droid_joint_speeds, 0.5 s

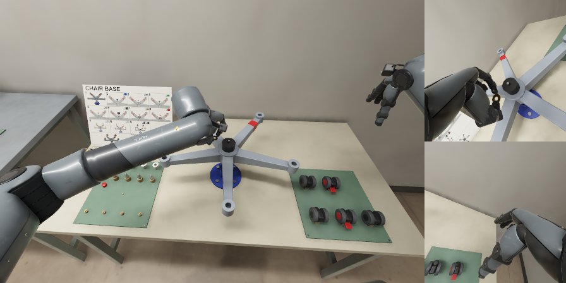R joints -2 69 22 108 50 -87 39, 499 -577 371, 0 -1 -100, 82 -57 0, 96, tips 17 -13 122, 29 106 123, 6 107 125, -18 107 121. L joints 62 28 -63 99 43 -69 45, 581 -101 255, 0 0 -100, -81 59 0, 7, tips 17 -29 108, 25 -60 109, 6 -44 65, -13 -41 58. Torso joints 681. Base. Head -10 46. Camera 130 -14 711, 69 -12 -72, -18 -98 0

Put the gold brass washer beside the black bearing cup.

[0.00, 0.00, 0.00, 0.00, 0.00, 0.00, 0.00, 0.00, 0.000, 0.000, 0.000, 0.000, 0.000, 0.000, 0.000, 0.000, 0.000, 0.000, 0.000, 0.000, 0.10, -0.34, -0.09, -0.45, -0.04, 0.15, -0.04, 1.00, 0.000, 0.000, 0.000, 0.000, 0.000, 0.000, 0.000, 0.000, 0.000, 0.000, 0.000, 0.000, 0.000, 0.000, 0.000, 0.000, 0.00, 0.00]
